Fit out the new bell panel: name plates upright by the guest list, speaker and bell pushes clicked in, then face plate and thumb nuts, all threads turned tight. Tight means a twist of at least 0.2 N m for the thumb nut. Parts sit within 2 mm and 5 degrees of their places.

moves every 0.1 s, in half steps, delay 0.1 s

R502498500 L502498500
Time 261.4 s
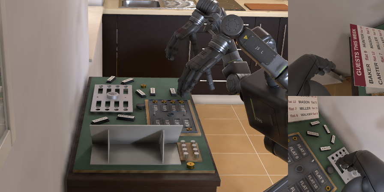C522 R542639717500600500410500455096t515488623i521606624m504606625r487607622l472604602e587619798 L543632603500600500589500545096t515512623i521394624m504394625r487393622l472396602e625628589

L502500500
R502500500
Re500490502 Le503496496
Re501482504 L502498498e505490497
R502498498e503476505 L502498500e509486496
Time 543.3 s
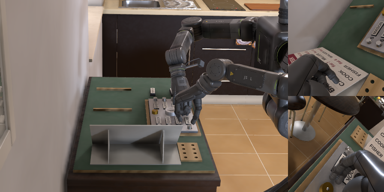C522 R544688690499600500521500402025t508524625i524564625m506564625r490540566l478539559e557628786 L538664614500600500592500461017t515476625i516431626m506457574r490460566l478461559e622614555

R534498530t509508499i500501500
R504498530t506509499
R481500525t501502500
R457500512
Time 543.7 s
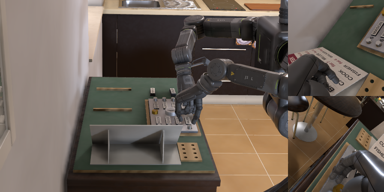C522 R549688695500600500521500402021t516530624i524565625m506566626r490540566l478539559e560627792 L539664614500600500592500461017t515476625i516431626m506457574r490460566l478461559e622614555

R444500497
R451502483t499499500m499492498
R469500476i499496499m499492498
R497500474i499493499m500498500e485494475
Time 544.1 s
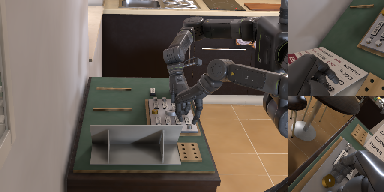C522 R541689693500600500521500402023t515529624i524569626m506565625r490540566l478539559e559628789 L539664614500600500592500461017t515476625i516431626m506457574r490460566l478461559e622614555

R521498479e491490485
R544498492i500499500m500501500
R554496509m500501500
R549498523t505503500i500501500
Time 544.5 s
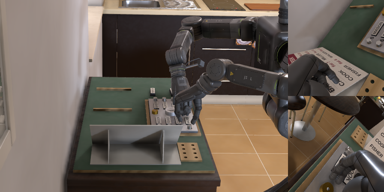C522 R544689690499600500521500402025t508524625i524564625m506564625r490540566l478539559e557627786 L538664614500600500592500461017t515476625i516431626m506457574r490460566l478461559e622614555

R532498530t509508499
R504498530t506509499
R481498525t501502500
R457500512
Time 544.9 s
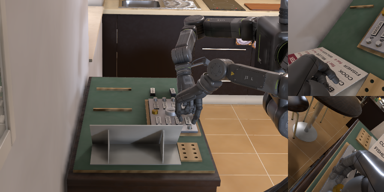C522 R549688695500600500521500402021t516530624i524565625m506566626r490540566l478539559e560627792 L539664614500600500592500461017t515476625i516431626m506457574r490460566l478461559e622614555

R444500497
R451502483t499499500m499492498e482500469
R469500476i499496499m499491497
R495500474i498493499m500498499
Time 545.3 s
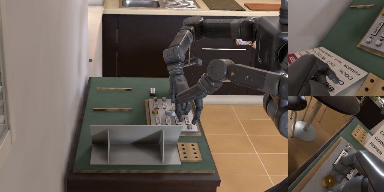C522 R541688693500600500521500402023t516529624i525569626m506565625r490540566l478539559e559628789 L539664614500600500592500461017t515476625i516431626m506457574r490460566l478461559e622614555

R521498477
R544498492i500499500m500502501
R552496509
R535498520i500501500
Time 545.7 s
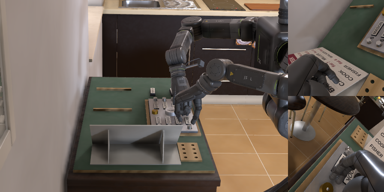C522 R544689690499600500521500402025t507525624i524564625m506564625r490540566l478539559e557627786 L538664614500600500592500461017t515476625i516431626m506457574r490460566l478461559e622614555

R511498521t511507500
R491498512t509509499
R486498503t506507499
R490500499
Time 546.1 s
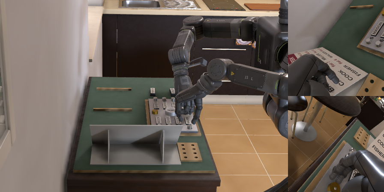C522 R546688693500600500521500402022t517528625i523565625m506565625r490540566l478539559e559627789 L539664614500600500592500461017t515476625i516431626m506457574r490460566l478461559e622614555

Rt501504499
Rt498504499
R500498500t497504499
Rt496503499m500501500
R500498500500480500500t495501499i500502500m500502500
